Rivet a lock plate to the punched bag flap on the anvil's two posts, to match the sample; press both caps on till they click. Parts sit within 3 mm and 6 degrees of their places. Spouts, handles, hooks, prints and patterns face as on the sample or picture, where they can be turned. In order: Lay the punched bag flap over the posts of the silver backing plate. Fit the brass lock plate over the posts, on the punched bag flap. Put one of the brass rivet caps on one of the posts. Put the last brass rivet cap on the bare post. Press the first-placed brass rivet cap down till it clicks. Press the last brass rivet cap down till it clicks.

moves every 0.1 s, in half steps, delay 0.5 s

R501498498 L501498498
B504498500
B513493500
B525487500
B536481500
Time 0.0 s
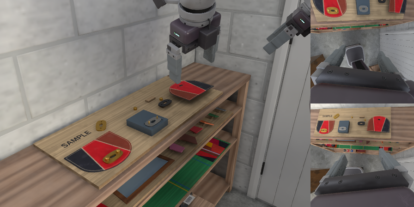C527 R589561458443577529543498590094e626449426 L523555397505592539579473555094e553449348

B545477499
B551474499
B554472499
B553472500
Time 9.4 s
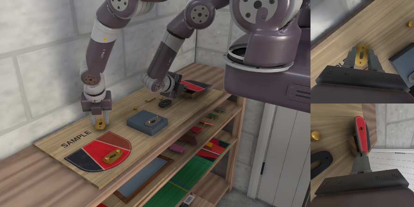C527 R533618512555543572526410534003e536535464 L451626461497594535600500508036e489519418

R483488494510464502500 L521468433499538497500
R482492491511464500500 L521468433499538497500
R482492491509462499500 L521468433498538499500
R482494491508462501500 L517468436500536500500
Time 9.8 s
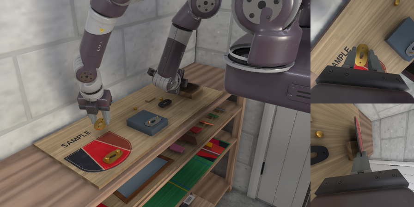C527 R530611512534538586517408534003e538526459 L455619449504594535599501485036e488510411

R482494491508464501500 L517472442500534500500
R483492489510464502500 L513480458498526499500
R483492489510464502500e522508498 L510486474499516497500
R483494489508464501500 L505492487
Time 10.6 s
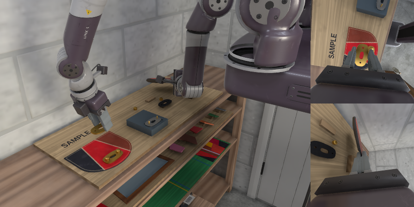C527 R521608508481526595501404526003e544525452 L462608423520594528580501439036e487497397

R481492487510464502500
R484492486508464501500
R484492486508464501500
R484496486508462501500
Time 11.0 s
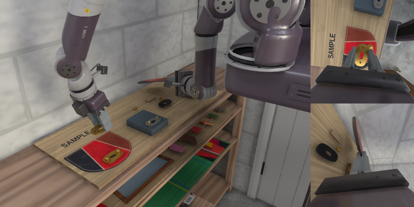C527 R517606505455520587495402520003e548526453 L462608423521594528578501438036e486496396

R484498486506462502500
R485500484504462501500
R485500484501462503500
R483500483501462503500
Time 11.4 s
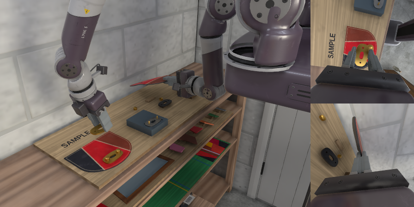C527 R513605502433515573491401511003e550528458 L462608422521594528578501438036e486497396

R483502483501462503500
R485502482501462503500
R487502482502462501500
R487502482502462501500
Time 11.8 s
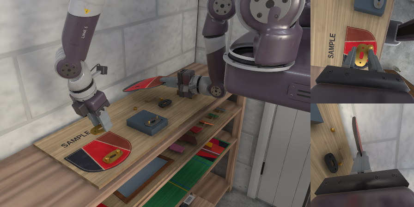C527 R508605498415512551489401506003e554530467 L462608423521594528578501438036e486497396

R485502482502462501500
R487502482502460501500
R487502482500460500500
R487502482499462502500
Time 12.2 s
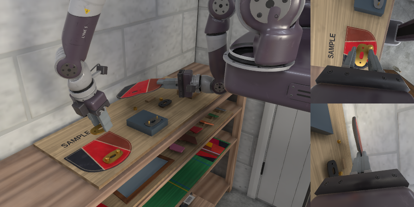C527 R505606493404510525490401503003e558531479 L462608423521594528578501438036e486497396

R489502483501464503500
R489502483502462501500
R489502483502462501500
R493506485502462501500
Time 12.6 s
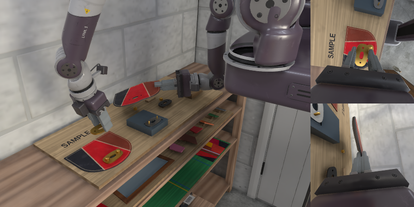C527 R501607489401510496490400500003e561533488 L462608423521594528578501438036e486497396

R497508486499462502500
R502512488499464502500
R507516492502464501500
R509516493502464501500
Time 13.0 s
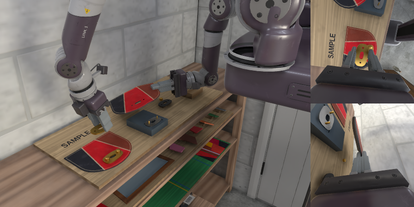C527 R499608484406509467492400498003e562535494 L462608423521594528578501438036e486497396

R509516493500464500500
R507512494499470502500
R504508495499480502500
R503504497
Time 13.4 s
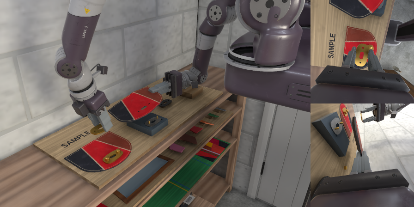C527 R498611481419507442494400496003e561540498 L462608423521594528578501438036e486497396

R503500499500498500500
hold
hold
hold
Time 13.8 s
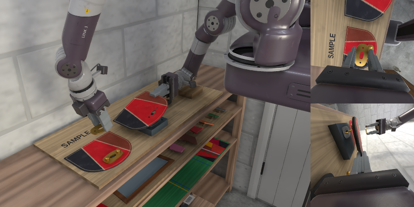C527 R499614480436507424496400495003e560549500 L462608423521594528578501438036e486496396

hold
hold
R496504500
R491510501500502500500
R494510500501502498500
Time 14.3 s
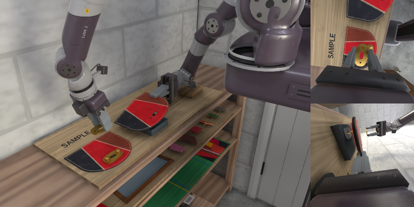C527 R499614480437507422496400494003e560551500 L462608423521594528578501438036e486497396

R500506500503502497500
R503506499506500496500
R503506499506500496500
R504506501506500496500
R504506501507500494500
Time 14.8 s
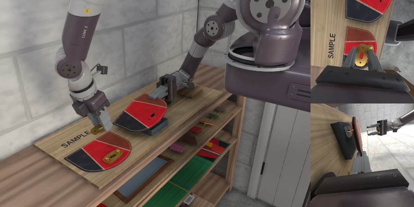C527 R498616480437507423496400494003e560553499 L462608423521594528578501438036e486497396

R504504501506500496500
R502504501505500498500
R504504500506500496500
R504504500506500496500
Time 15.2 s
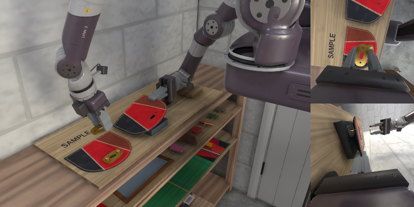C527 R498618480437512423493401491003e560552499 L462608423521594528578501438036e486497396

hold
R503498499503498499500
hold
hold
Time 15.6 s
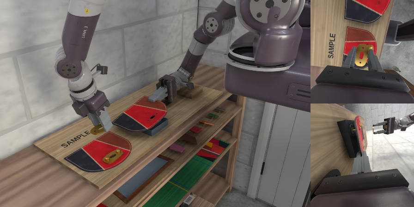C527 R498619480437517424490401487003e559550500 L462608423521594528578501438036e486497396

R502502501501502498500
R502504501503502497500
R502504501506502496500
R503504499506500496500
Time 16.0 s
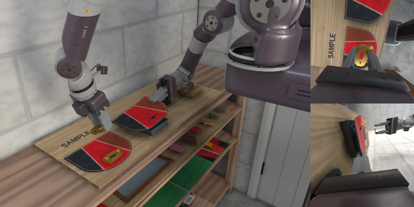C527 R498620480438520424488402484003e559549500 L462608423521594528578501438036e486497396

R503506499507500494500
R503504499507500494500
R501502498505500498500
R503500499503500499500
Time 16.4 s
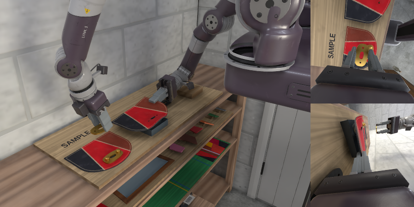C527 R499621481438522425486403482003e559548500 L462608423521594528578501438036e486497396

hold
hold
R501498498500500500531
hold
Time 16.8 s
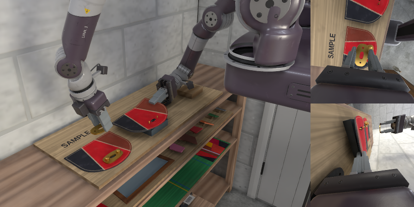C527 R499622481439528426482404478003e558546500 L462608423521594528578501438036e486497396

hold
R502498501
hold
hold
